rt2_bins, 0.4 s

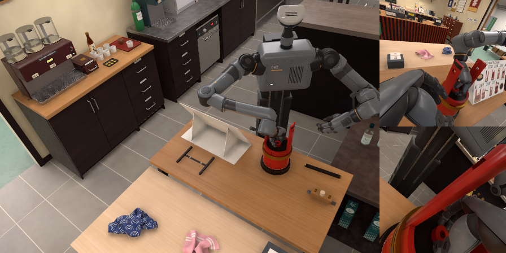R 403 -78 179, 6 13 -99, -78 62 3, 27, tips 16 26 123, 26 69 124, 6 69 125, -14 43 56. L 421 127 320, -63 -43 -64, -67 72 17, 32, tips 17 -22 124, 26 -71 124, 6 -71 125, -13 -40 66. Base. Camera 1499 -365 1361, -73 -11 -68, -4 99 -12

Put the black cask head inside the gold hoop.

0 128 128 127 128 128 128 219 128 109 134 127 130 128 128 146 136 128 128 128 147 126 121 140 121 133 137 128 133 128 129 123 129 128 124 128 128 128 128 128 128 128
